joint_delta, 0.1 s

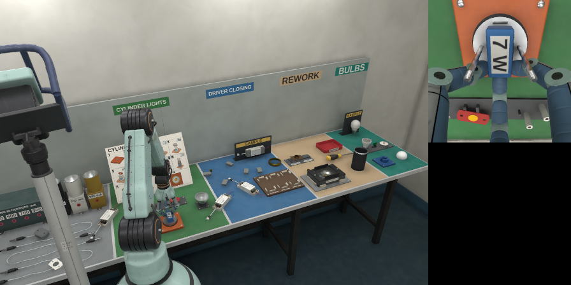R joints 20 27 123 4 25 -84, 349 -138 53, -5 0 -100, 49 87 -2, 14, tips 0 -21 146, 18 11 146, -3 2 144. Torso joints 278. Base. Camera -834 -16 1082, 83 -26 -49, -33 -94 -5

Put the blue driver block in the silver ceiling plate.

R500506499501495499486t500513494i486486491m507496495 B500500500
